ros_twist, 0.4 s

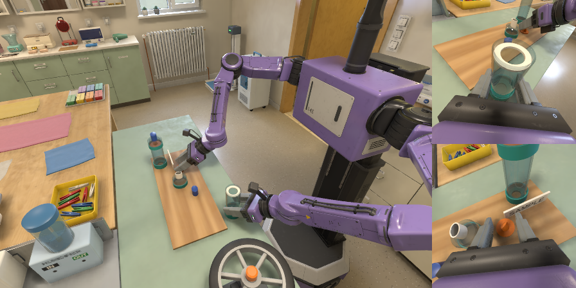R 650 -167 35, 75 -19 -63, -24 -97 0, 48. L 520 102 41, 57 -67 -48, -76 -65 0, 51. Base. Camera 707 544 658, -24 -76 -60, -94 33 -4

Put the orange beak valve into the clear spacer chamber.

right_twist: {linear: {x: 0.000, y: 0.000, z: -0.001}, angular: {x: 0.00, y: 0.00, z: 0.00}}
right_gripper: {position: 0.048}
left_twist: {linear: {x: 0.000, y: 0.000, z: 0.000}, angular: {x: 0.00, y: 0.00, z: 0.00}}
left_gripper: {position: 0.042}
cmd_vel: {linear: {x: 0.000, y: 0.000}, angular: {z: 0.000}}
